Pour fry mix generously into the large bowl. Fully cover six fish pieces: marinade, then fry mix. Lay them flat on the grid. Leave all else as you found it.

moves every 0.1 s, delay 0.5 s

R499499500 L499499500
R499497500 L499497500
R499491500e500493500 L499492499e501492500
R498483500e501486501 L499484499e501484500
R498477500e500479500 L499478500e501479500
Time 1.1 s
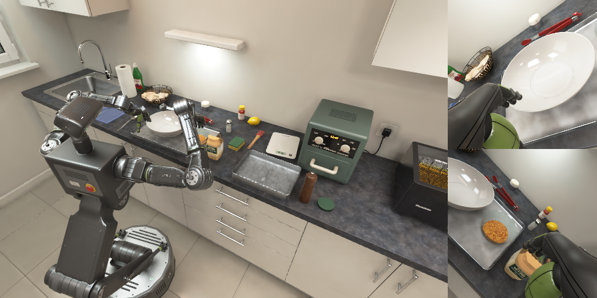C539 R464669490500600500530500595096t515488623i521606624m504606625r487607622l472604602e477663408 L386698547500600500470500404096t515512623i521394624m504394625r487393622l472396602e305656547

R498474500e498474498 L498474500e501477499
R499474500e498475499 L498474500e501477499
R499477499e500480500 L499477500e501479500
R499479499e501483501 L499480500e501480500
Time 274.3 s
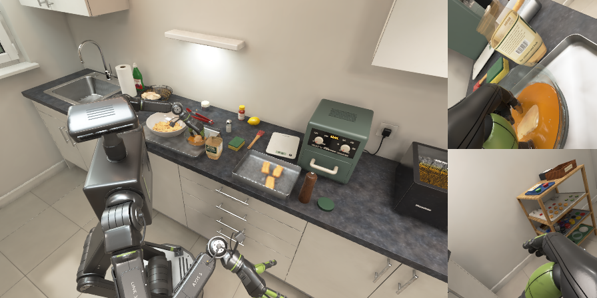C539 R544699330590542513515500401096t515488623i521606624m504606626r487607621l473601604e449695292 L463721547509598519409500541029t515484624i515423625m507457574r490459565l478461559e367656535

L500476501
L501472503
L501478503
L501490501
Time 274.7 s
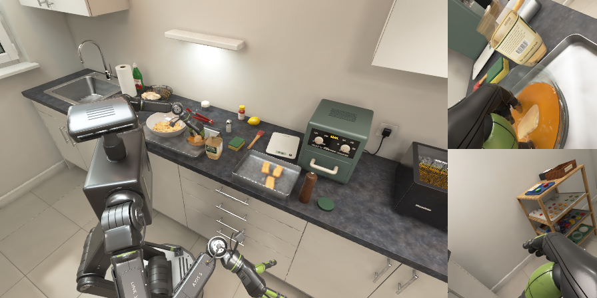C539 R544699330590542513515500401096t515488623i521606624m504606626r487607621l473601604e449695292 L463721547509598519409500541030t515484624i515423625m507456574r490460566l478461560e367656535

hold
L500499500
hold
hold
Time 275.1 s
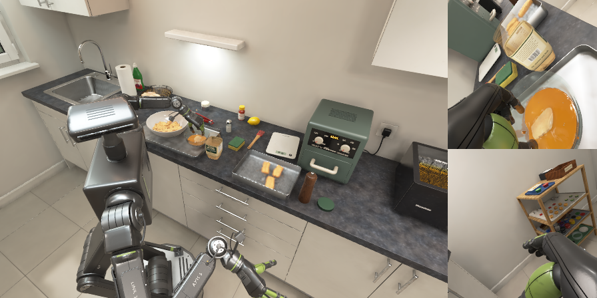C539 R544699330590542513515500401096t515488623i521606624m504606626r487607621l473601604e449695292 L463711548509598519409501541030t515484624i515423625m507456574r490460566l478461560e366656535

hold
L494500491500497500500
L489502483500493500500
Re499500500 L490508485500494500500e488500493
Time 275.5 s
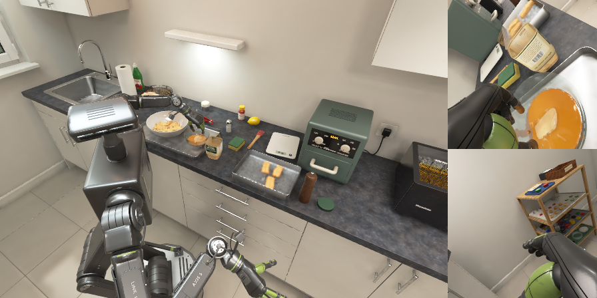C539 R544699330590542513515500401096t515488623i521606624m504606626r487607621l473601604e449695292 L463710548509598519409500541030t515484624i515423625m507456574r490460566l478461560e366656535

L495514491500497500500e495501498
L499517497500498500500e500500501
L500518499e502500502
L500517500
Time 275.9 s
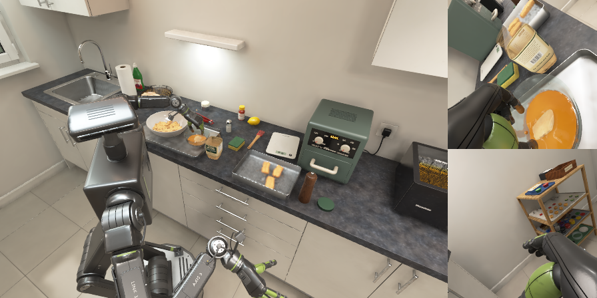C539 R544699330590543513515500401096t515488623i521606624m504606626r487607621l473601604e449695292 L462710546508598519407500538030t515484624i515423625m507456574r490460566l478461560e365655534

L500514500
L500508500
hold
hold
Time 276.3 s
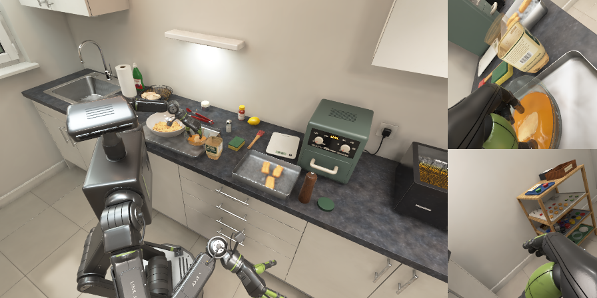C539 R544699330590542513515500401096t515488623i521606624m504606626r487607621l473601604e449695292 L459715543507598520406500533030t515484624i515423625m507456574r490460566l478461560e362655533

hold
Lt501502501
Lt501503501
hold
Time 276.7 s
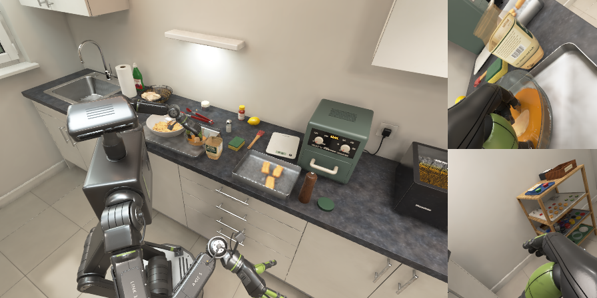C539 R544699330590542513515500401096t515488623i521606624m504606626r487607621l473601604e449695292 L459721543507598519406500533028t515483624i515423625m507456574r490460566l478461560e363655533

hold
Lt501504500
hold
hold
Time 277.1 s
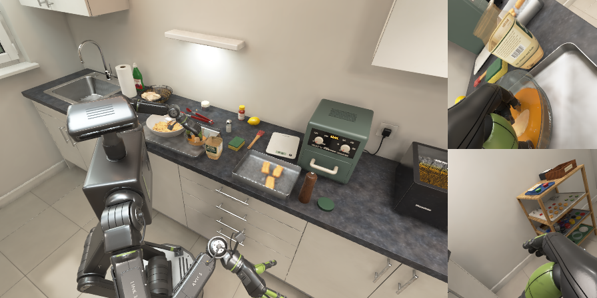C539 R544699330590542513515500401096t515488623i521606624m504606626r487607621l473601604e449695292 L459721543507598520406500533028t515482624i515423625m507456574r490460566l478461560e363655533

hold
Lt501504500
hold
hold
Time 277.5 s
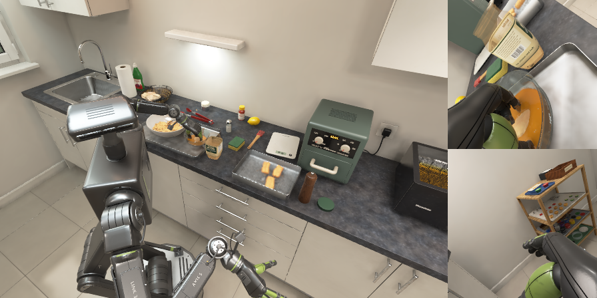C539 R544699330590542513515500401096t515488623i521606624m504606626r487607621l473601604e449695292 L459721543507598520406500533028t515483624i515423625m507456574r490460566l478461560e363655533

Lt501503501
hold
hold
Lt501502500
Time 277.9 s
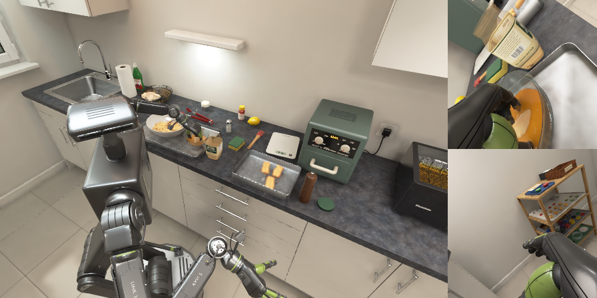C539 R544699330590542513515500401096t515488623i521606624m504606626r487607621l473601604e449695292 L459721543507598520406500533030t515484624i515423625m507456574r490460566l478461560e363655533

hold
hold
hold
hold
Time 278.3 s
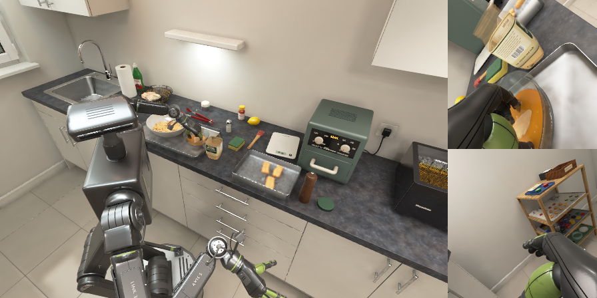C539 R544699330590542513515500401096t515488623i521606624m504606626r487607621l473601604e449695292 L459721543507598520406500533030t515485625i515423625m507456574r490460566l478461560e363655533

Lt501502500
hold
hold
hold
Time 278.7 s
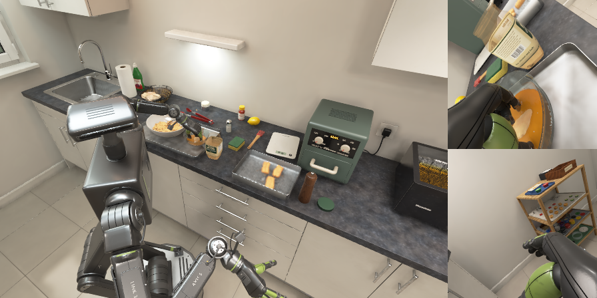C539 R544699330590542513515500401096t515488623i521606624m504606626r487607621l473601604e449695292 L459721543507598520406500533030t515485624i515423625m507456574r490460566l478461560e363655533

hold
Lt501502500
hold
hold
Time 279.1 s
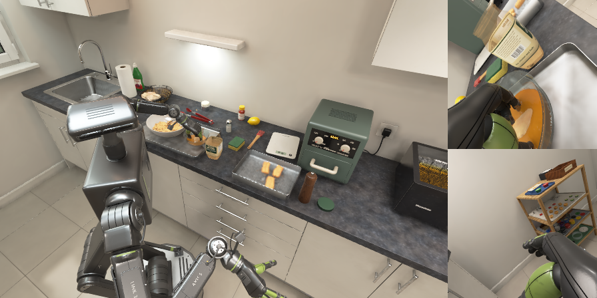C539 R544699330590542513515500401096t515488623i521606624m504606626r487607621l473601604e449695292 L459721543507598520406500533030t515485624i515423625m507456574r490460566l478461560e363655533

Lt501501501
hold
hold
hold
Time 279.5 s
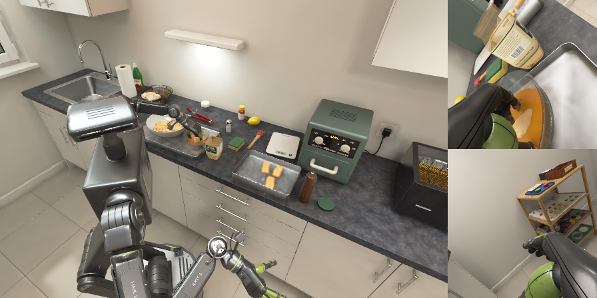C539 R544699330590542513515500401096t515488623i521606624m504606626r487607621l473601604e449695292 L459721543507598520406500533030t515484624i515423625m507456574r490460566l478461560e363655533

L500501500
hold
Lt501503500
Lt500503500
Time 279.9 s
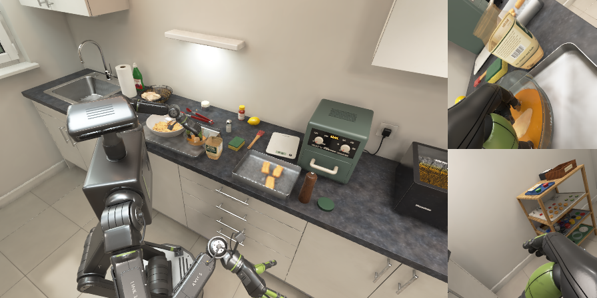C539 R544699330590542513515500401096t515488623i521606624m504606626r487607621l473601604e449695292 L459721543507598520406500533029t515484625i515423625m507456574r490460566l478461560e363655533

Lt500499500i500502500
L499501500t500488500i500512500
L500503500
L500504500t500491500
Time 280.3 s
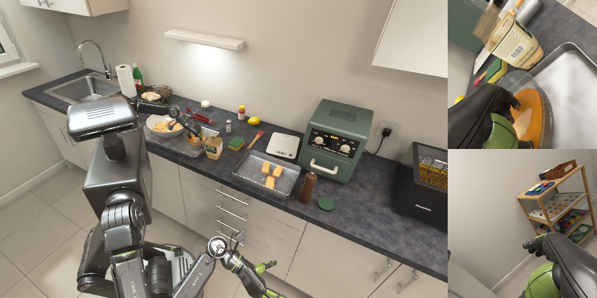C539 R544699330590542513515500401096t515488623i521606624m504606626r487607621l473601604e449695292 L459722543507598520406500533029t515483625i515423625m507456574r490460566l478461560e363655533

L500505499t501493499i500505499m500500499r500500499l501500499
L500506500t502488497i501510497m500500497r500500497l501500498
Lt503484496i502514496l501500497
Lm500500497r500500497
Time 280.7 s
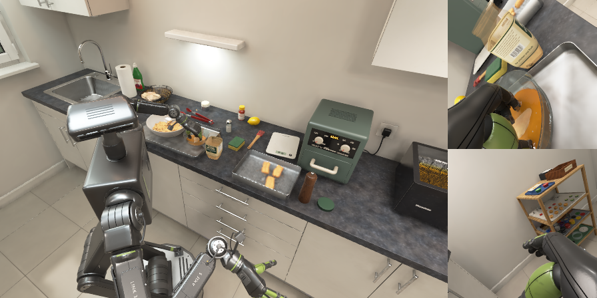C539 R544699330590542513515500401096t515488623i521606624m504606626r487607621l473601604e449695292 L459722543507598520406500533022t515480625i515428626m507456574r490460566l478461560e363655533

Lm500500497r500500497l501500497
Lm500500497r500500497
Li501509498m500500497r500500497l500500498
L501498500m500500497r500500497l500500498
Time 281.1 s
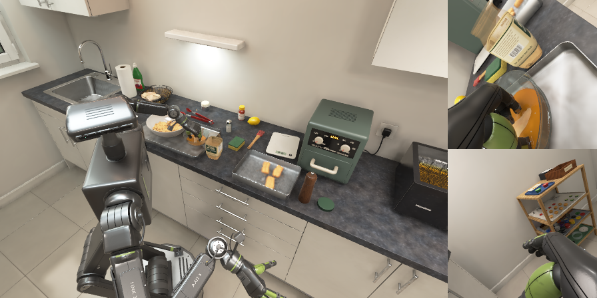C539 R543699329590542513515500401096t515488623i521606624m504606626r487607621l473601604e449695292 L459722543507598520406500533015t513475624i515434625m507456573r490460564l479461558e363655533

L501489500m500500497l500500498
L501479499t502491498m500500497r500499497l500499498
L500473498t501495499i501506499m500500497l500499498
L500468497t500496499i500504499m500499498r500499499l500499499
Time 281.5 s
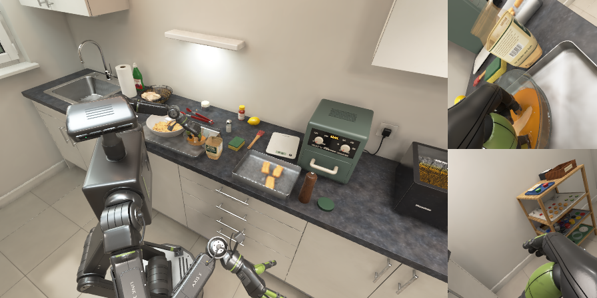C539 R543699329590542513515500401096t515488623i521606624m504606626r487607621l473601604e449695292 L459722543507598520406500533010t513472623i516436624m507456569r490460561l479461555e363655533

L499466497t500495499i500506499r499498500l500499500e497503498
L495462501500502500500t500493499i501508498l500499500e495504498
L489459505500504500500t501491498i502510497r499498499e493504496
L477466512500507500500t501489498i502511497m500500499l500499499
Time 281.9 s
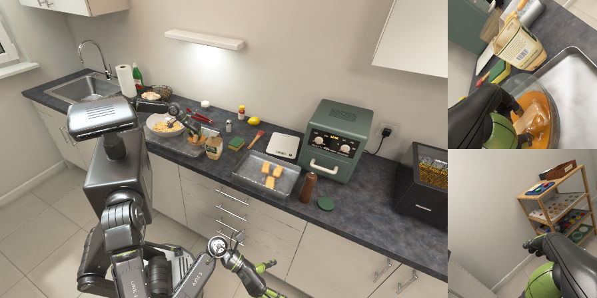C539 R544699330590543513515500401096t515488623i521606624m504606626r487607621l473601604e449695292 L459717543507598520406500533009t515470624i515436625m507456565r490460558l479460553e362655533

L464478519500510500500t501488497i502512497
L456489524500512500500
L453496526500513500500
L453500526500513500500i501511497
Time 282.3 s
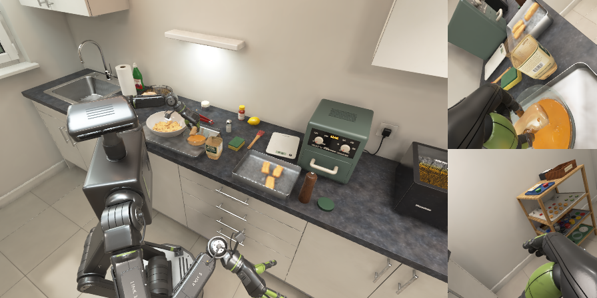C539 R544699330590542513515500401096t515488623i521606624m504606626r487607621l473601604e449695292 L459703543507598520406500534011t515471624i515435625m507455564r490458557l478459552e360656532

L454501526501513500500
L455502525501513501500t501489497e496505496
L455502525500512501500i502512497e500504500
L461511523500510501500e500504499
